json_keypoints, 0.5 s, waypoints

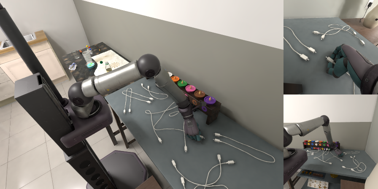R 522 -368 0, 32 -32 -89, -71 -71 0, 6, tips 17 32 107, 18 62 108, 7 43 74, -10 40 66, -21 39 60. Base. Camera 46 -650 801, 35 67 -65, 82 -55 -13
{"arm": {"points": [483.3, -329.6, 106.6, 531.0, -358.8, -0.4, 512.6, -377.0, -0.4], "thumb": [17.3, 31.8, 106.7], "index": [17.8, 62.2, 108.1], "middle": [6.5, 43.1, 73.7], "ring": [-9.8, 40.3, 65.6], "little": [-21.4, 38.8, 59.8]}, "base": [0.0, 0.0, 0.000]}

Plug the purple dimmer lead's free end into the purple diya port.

{"arm": {"points": [483.9, -329.6, 103.0, 529.5, -360.8, -3.9, 515.4, -374.9, -4.0], "thumb": [18.3, 43.9, 99.8], "index": [20.3, 47.7, 100.3], "middle": [6.5, 43.1, 71.7], "ring": [-9.8, 40.2, 63.6], "little": [-21.4, 39.8, 57.8]}}
